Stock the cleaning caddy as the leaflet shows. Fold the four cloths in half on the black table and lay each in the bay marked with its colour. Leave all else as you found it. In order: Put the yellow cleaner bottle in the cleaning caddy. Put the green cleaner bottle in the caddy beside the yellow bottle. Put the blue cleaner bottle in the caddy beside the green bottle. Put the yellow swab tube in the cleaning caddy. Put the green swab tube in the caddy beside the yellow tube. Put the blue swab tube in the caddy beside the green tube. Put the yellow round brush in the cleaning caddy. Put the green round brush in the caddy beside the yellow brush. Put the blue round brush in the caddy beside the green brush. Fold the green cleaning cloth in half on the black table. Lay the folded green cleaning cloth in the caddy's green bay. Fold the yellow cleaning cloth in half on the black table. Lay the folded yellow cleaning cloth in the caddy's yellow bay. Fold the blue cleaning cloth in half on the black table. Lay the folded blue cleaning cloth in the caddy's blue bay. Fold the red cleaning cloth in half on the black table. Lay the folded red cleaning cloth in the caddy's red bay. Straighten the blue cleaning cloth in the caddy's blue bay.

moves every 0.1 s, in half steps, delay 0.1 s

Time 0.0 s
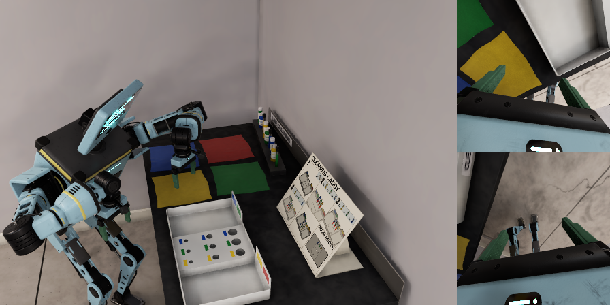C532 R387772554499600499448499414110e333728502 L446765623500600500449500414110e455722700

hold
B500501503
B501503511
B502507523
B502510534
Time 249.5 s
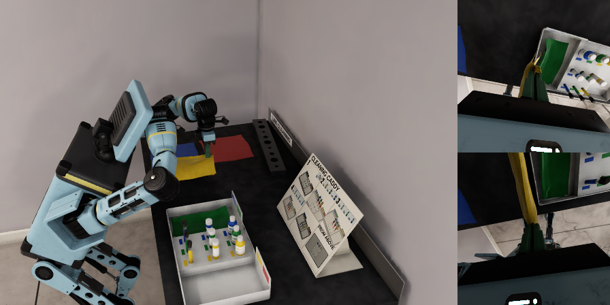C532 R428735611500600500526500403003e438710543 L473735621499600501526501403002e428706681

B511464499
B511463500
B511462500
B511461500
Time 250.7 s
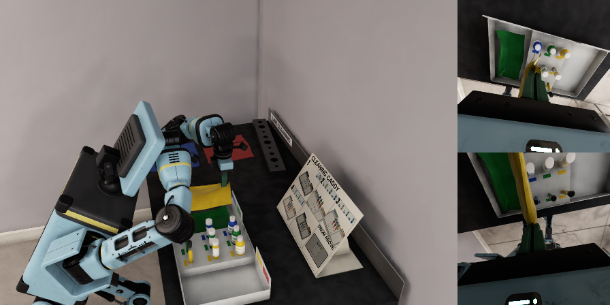C532 R445735560500600501526501403003e455710492 L490735570499600501526501403002e445706630

B511464499
B511465500
B510466500
B510467500
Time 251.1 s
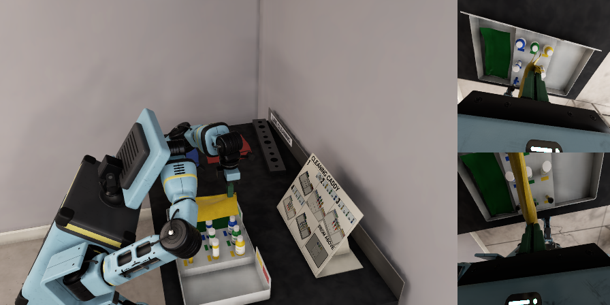C532 R450735547500600501525501403003e460710476 L495735556499600501526501403002e451706614

B509468500
B509470500
B508472499
B508474499
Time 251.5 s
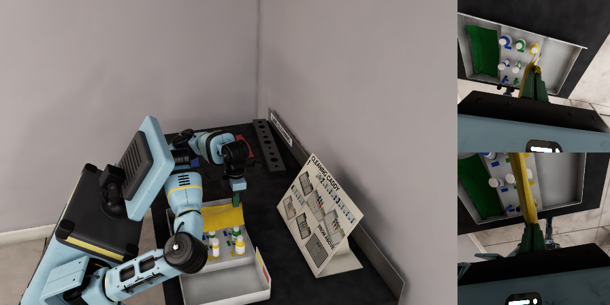C532 R456735531500600501525501403003e465710462 L500735541499600501526501403002e456706600

B507476500
B506478500
B506481500
B505483500
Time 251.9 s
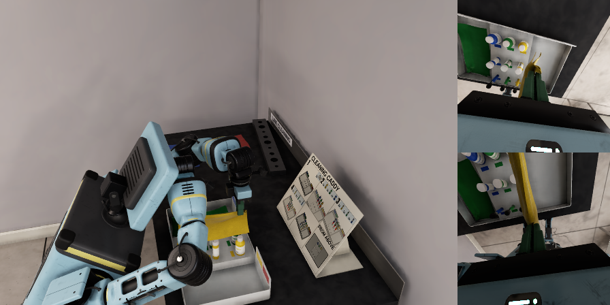C532 R459735521500600501525501403003e468710452 L504735530499600501525501403002e460706590

B504485500
B504487500
B503490500
B502492500
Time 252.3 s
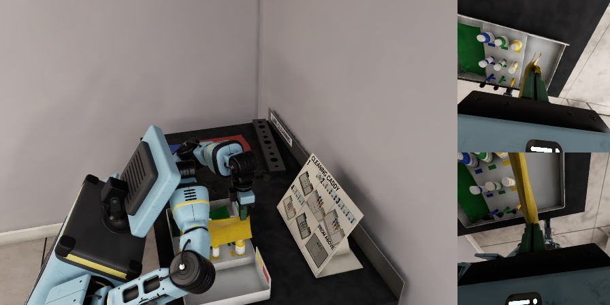C532 R461735514500600501525501403003e471710445 L506735524499600501525501403002e462706583

B502495500
hold
hold
hold
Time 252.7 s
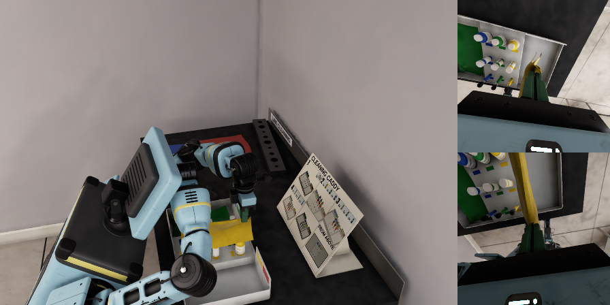C532 R462735513500600501525501403003e472710443 L507735522499600501525501403002e463706581

hold
hold
hold
hold
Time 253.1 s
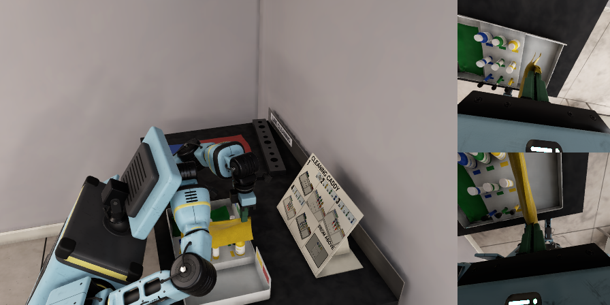C532 R462735513500600501525501403003e472710443 L506735523499600501525501403002e463706581

hold
hold
hold
hold
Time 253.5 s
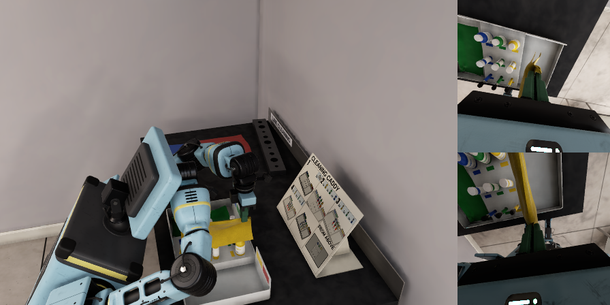C532 R462735513500600501525501403003e472710443 L506735523499600501525501403002e463706581

R500512504502500500500e498496492 L500512504502500500500
R500526506504500500500e496492484 L500526506504500500500
R498544510506500502500e494488478 L498544512506500502500
R498558512508500502500e502504480 L498558516508500502500
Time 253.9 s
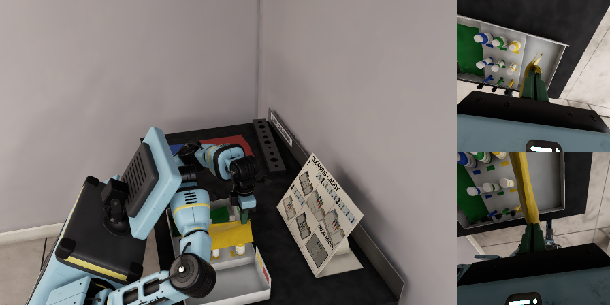C532 R462738514500600502525502403003e471709441 L506738523499600502525502403002e463707582

R500564514508500502500e512524486 L498564516508498502500
R500564516508500504500 L498564516508498502500
R500562514510500502500 L498564516508500502500
R498562514510498502500 L498562516508500502500
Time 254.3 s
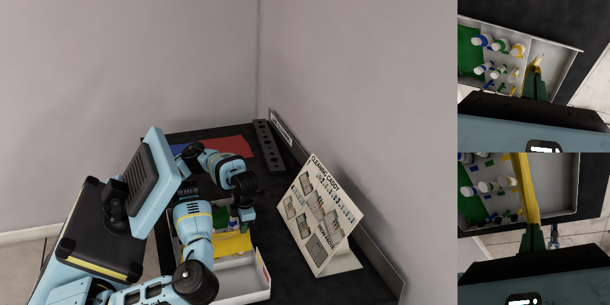C532 R461753517497600508525509404003e473713438 L506753527497600509526509404002e465712586

R498556512508498502500 L498554514508500502500
R498548512506500502500 L498548512506500502500
R498544512506502502500 L498544510506500500500
R498544510506500502500e510536502 L498544508506500500500
